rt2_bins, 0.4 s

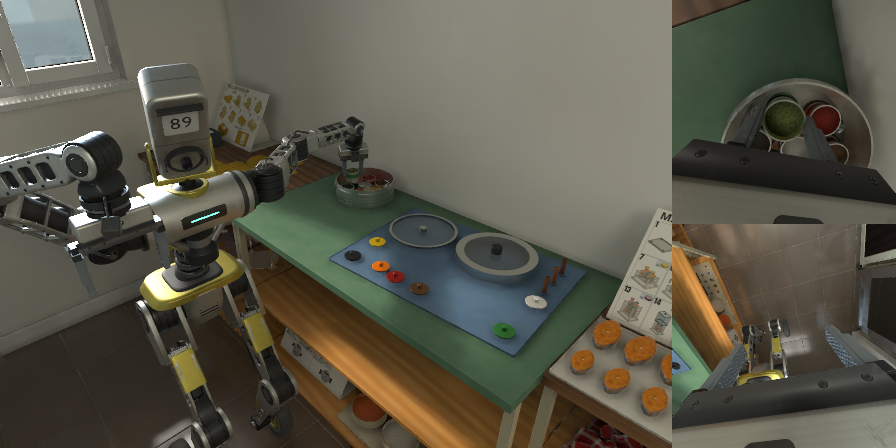R 386 -254 1202, 0 0 -100, 0 -100 0, 110. L -204 766 905, -21 12 -97, 50 87 0, 53. Base. Camera 1099 -385 1641, -68 55 -49, 64 76 -4

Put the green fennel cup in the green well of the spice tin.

0 128 128 128 128 128 128 0 128 128 104 128 128 128 152 128 128 128
